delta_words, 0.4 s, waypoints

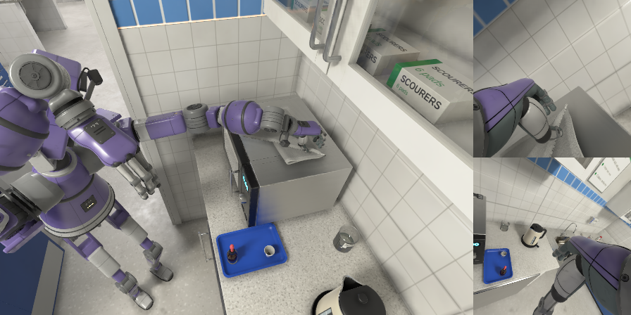R -217 401 329, 0 100 0, 86 0 -51, 96, tips 15 -12 123, 21 106 124, 4 106 125, -13 107 122. L 275 634 643, 33 94 8, -91 34 -23, 34, tips 15 -23 125, 21 -72 126, 4 -71 126, -12 -67 122. Camera 1857, 0 73 68, 100 0 0

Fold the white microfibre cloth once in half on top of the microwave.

L up 1 close 1t500500500i500501500m500501500r500497500
